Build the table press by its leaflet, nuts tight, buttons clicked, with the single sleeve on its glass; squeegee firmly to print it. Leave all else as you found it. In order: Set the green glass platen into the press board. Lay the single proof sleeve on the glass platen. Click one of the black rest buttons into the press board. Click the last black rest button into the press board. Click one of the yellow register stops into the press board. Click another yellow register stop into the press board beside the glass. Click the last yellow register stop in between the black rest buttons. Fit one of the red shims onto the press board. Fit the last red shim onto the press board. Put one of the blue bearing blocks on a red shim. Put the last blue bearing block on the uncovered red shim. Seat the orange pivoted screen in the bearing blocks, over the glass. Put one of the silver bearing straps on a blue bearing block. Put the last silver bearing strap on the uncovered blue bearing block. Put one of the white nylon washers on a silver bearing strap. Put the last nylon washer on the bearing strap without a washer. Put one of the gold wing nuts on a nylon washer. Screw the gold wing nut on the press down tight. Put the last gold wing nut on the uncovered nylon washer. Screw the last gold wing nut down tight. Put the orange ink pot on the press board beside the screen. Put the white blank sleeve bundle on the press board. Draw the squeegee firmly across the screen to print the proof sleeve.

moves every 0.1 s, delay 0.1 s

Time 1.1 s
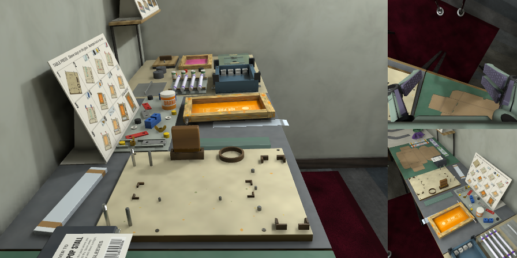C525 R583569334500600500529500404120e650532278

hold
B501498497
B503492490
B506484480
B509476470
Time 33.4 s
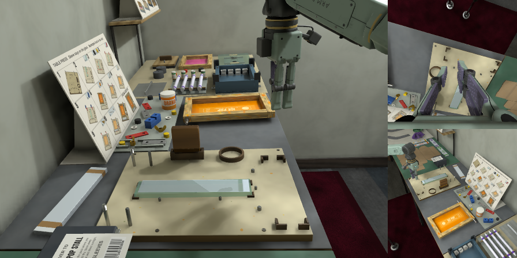C525 R542565423500600500519500402022e586534351

B516486500
B524478500
B532471500
B537466500
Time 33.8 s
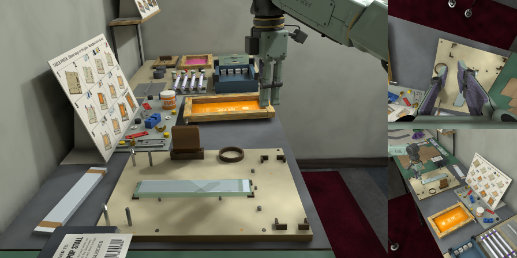C525 R535565430500600500519500402022e581534356

B541462500
B543460500
B544460500
R500500500 B543462500
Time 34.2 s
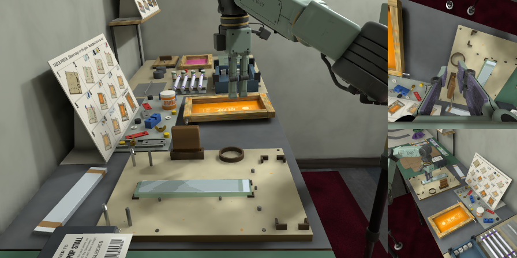C525 R518565448500600500519500402022e565534373

B538465500
B533469500
B527475500
B521482500
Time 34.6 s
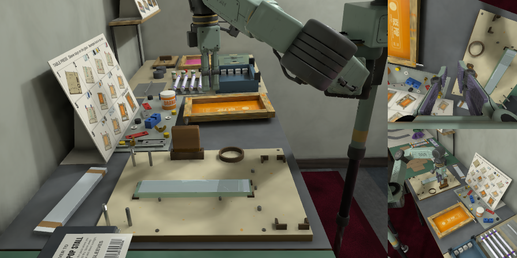C525 R504565464500600500519500402022e549534390

B513489500
hold
hold
hold
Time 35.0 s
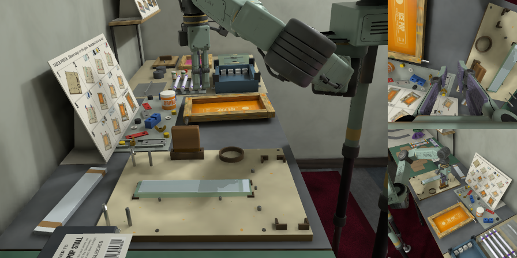C525 R499565468500600500519500402022e543534396

hold
hold
hold
R489507509500495500500
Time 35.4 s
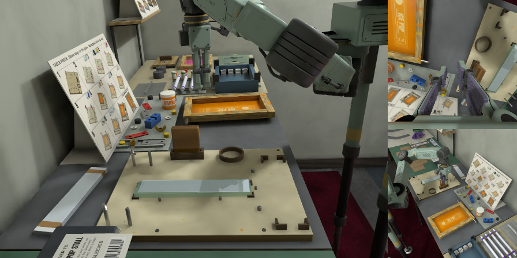C525 R499565468500600500519500402022e544534396

R476514520500489500500
R468518527500485500500
R465519529500483500511
R464520530500483501500
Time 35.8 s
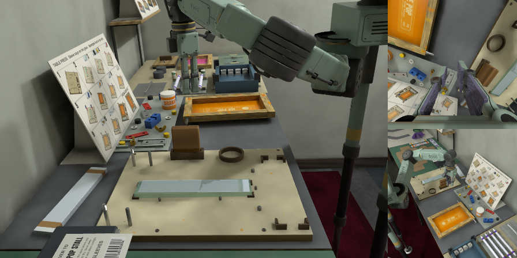C525 R491570475500600500532499405022e537533401

R463521530500483501500
R463521531500483501500
R463521531501483501500
R464521530501482501500
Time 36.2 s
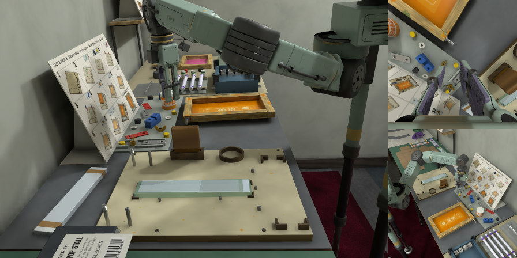C525 R473580489501600499557499418033e524533414

R464521530500482501500
R463521531500483501500
R463521531500484501500
R465520528500487502500
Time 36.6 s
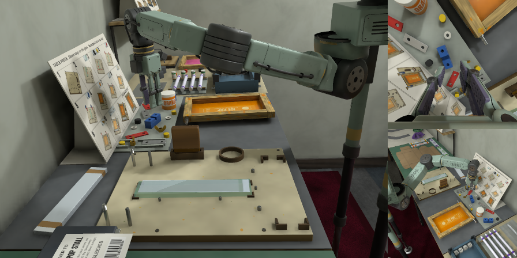C525 R457589501502600499576498435033e514537429

R469518526501492502500
R477513520
R485509512500499501500
R492508506
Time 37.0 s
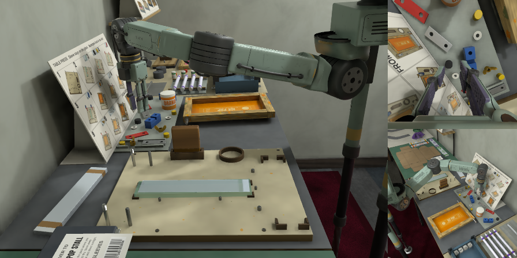C525 R446595510501600500582499442033e507542444

R497509502
R500507500
R500503500
R500501500
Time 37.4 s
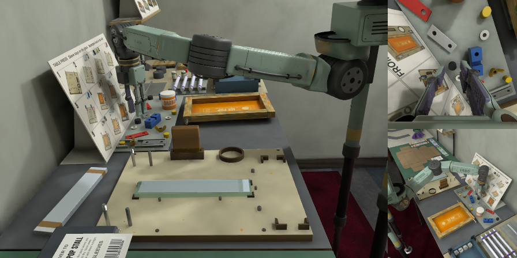C525 R444598512500600499582500443033e506544446

R500501500
hold
hold
hold
R499509499
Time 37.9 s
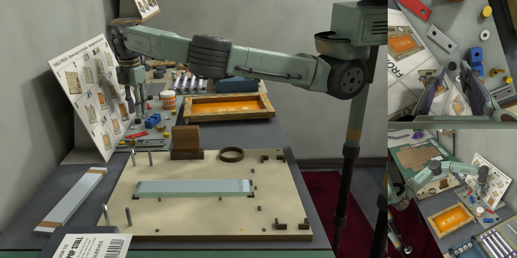C525 R444599512500600499582500443033e506544446

R499517498
R499518499
R500512500
R500506500
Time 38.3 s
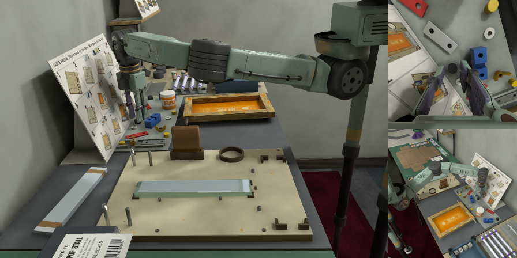C525 R444604511500600499582500443033e505546445

hold
R500501500
R500501500500500500479
hold
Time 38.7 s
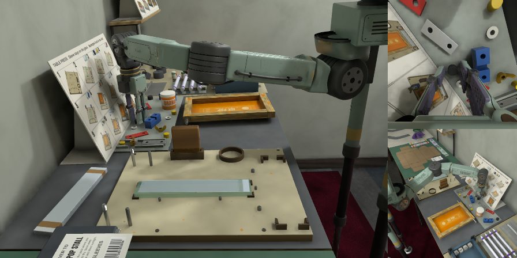C525 R444606511500600500582500443033e505547445

hold
hold
hold
hold
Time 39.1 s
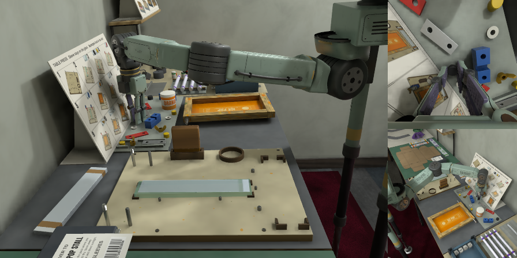C525 R444606511500600499582500443021e505547445

hold
hold
R500497500500500500490
R500484500
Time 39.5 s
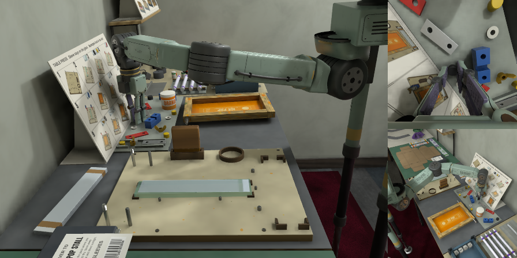C525 R444606511500600499582500443020e505547445

R503472497
R514470484
R524477471
R531482463
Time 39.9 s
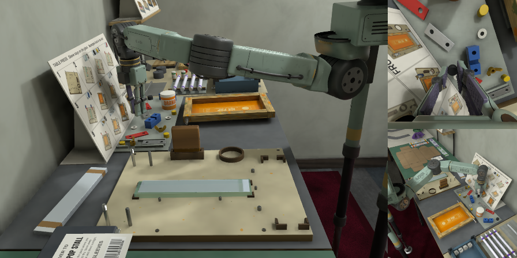C525 R446597509500600499582500443020e507542442

R533485461
R534486460
R534485460
R534485460
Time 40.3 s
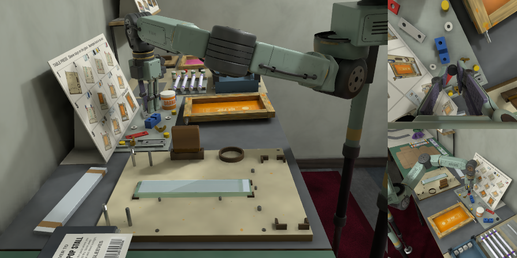C525 R460590493499600500582501443020e517536423

R533485460e533489463
R534485459
R534485460
R534486460500499499500
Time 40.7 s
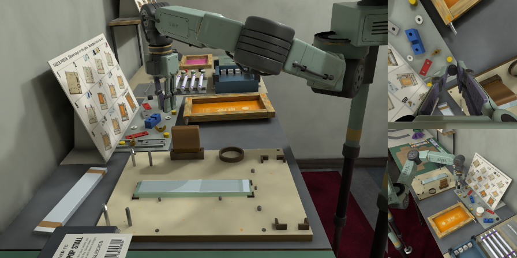C525 R473584478499600500582501443020e532532407

R534486460
R533486461
R532487462
R528490467
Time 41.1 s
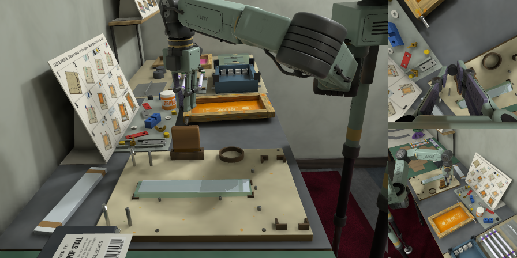C525 R488578462499600500582501443020e550531393

R524495471
R525502470
R528509466
R530519464e544519481
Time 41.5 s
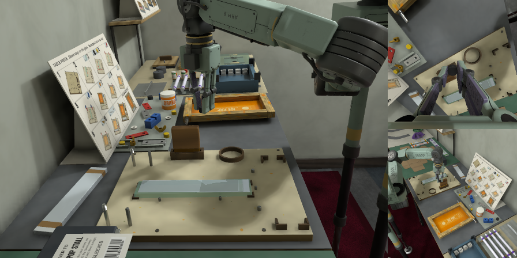C525 R501575447499600500582500443020e565534385

R529527466e545520484
R529532466e552511489
R528531467e552510493
R527529468e547518494
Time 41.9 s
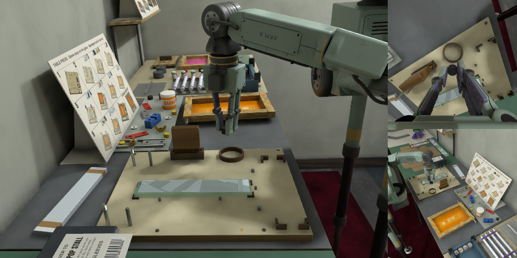C525 R514585432499600500582500443020e586541379

R524526471e540523496
R519520478
R513514486
R506510493
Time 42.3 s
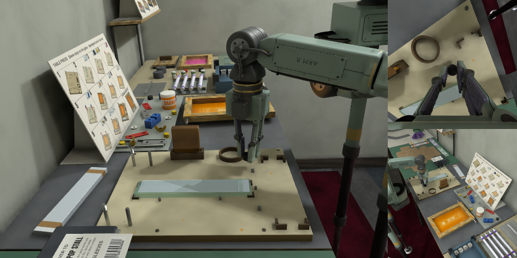C525 R525596420499600500582501443020e604550378

R501509498
R500506500
R500504500
hold
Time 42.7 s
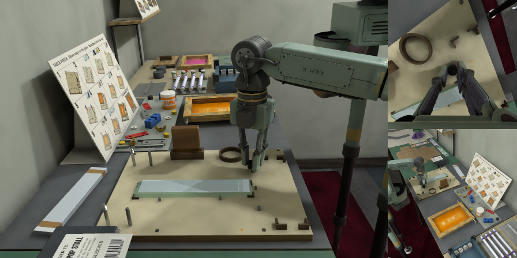C525 R527600419500600500582500443020e606552378

hold
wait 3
R500501499
R500503499
R500505499
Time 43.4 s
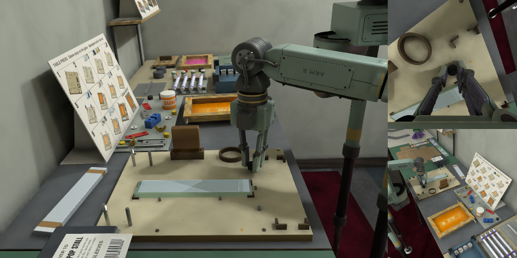C525 R527601418500600500582500443020e606552378

R500505500
R500507500
R500506500
R500505500
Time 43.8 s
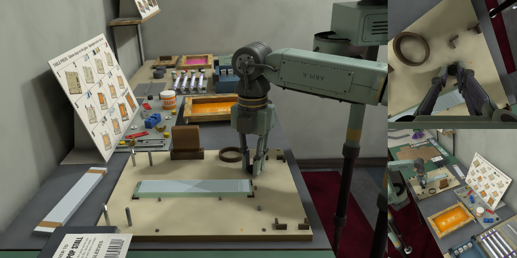C525 R527603418500600500582500443020e606554377

R499506500
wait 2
R499502500
R499497501
R499496501
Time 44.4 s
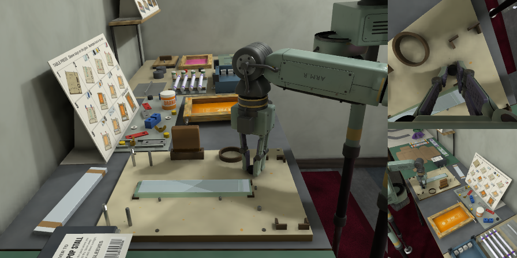C525 R527603418500600500582500443020e606554377

hold
hold
R499496500500500500514
hold
hold
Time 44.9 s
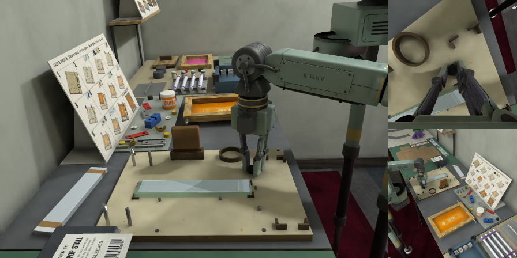C525 R527603418500600500582500443020e606554377

hold
hold
hold
R500492501
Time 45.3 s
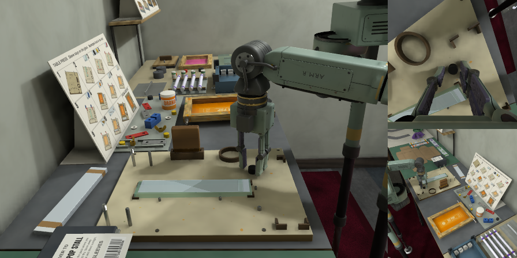C525 R527602418500600500582500443034e606553377

R500476501
R495471511
R486480529
R478490544
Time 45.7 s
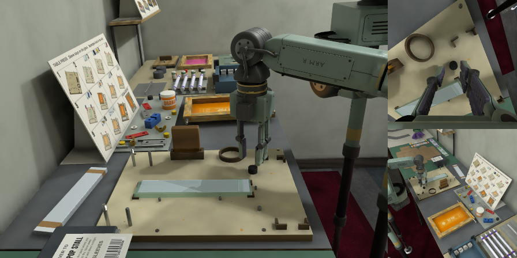C525 R526595419500600499583500444034e604549378

R475495550e447477506
R475496552e444476511
R475497552
R475498551
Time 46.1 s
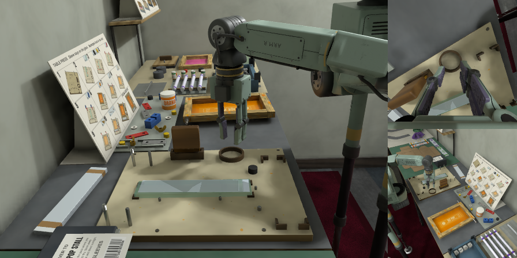C525 R515591440501600499582499443034e582539380

R475497551e441495520
R475497551e440503523
R476498550e446499527
R476497551
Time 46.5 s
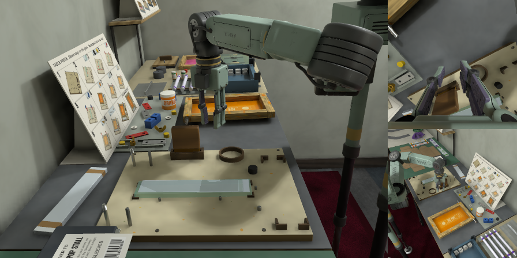C525 R504590461501600499582499443034e556535388

R475497551e451500535
R475497551e451510536
R475498551
R476497550
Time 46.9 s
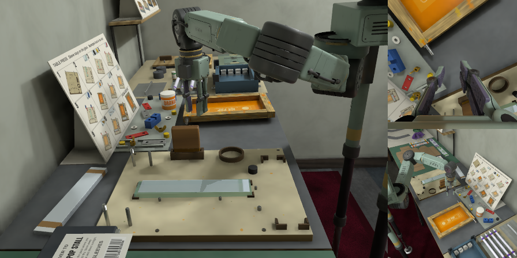C525 R494588480501600499582499443034e533535403

R475497551
R474497551
R474497551
R475497550
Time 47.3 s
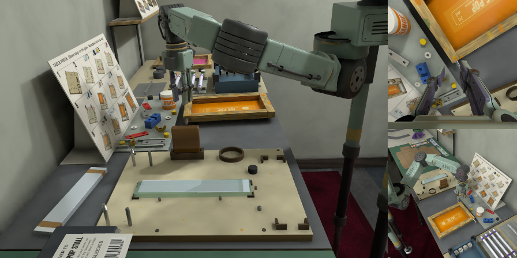C525 R482587504501600499582499443034e518534423

R476497549501501501500
R478498543
R482499535
R484501530
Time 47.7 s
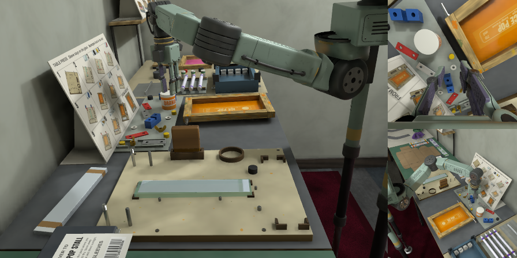C525 R472586525501600499582499443034e509535444

R482502534
R479503540
R477503546
R477504545
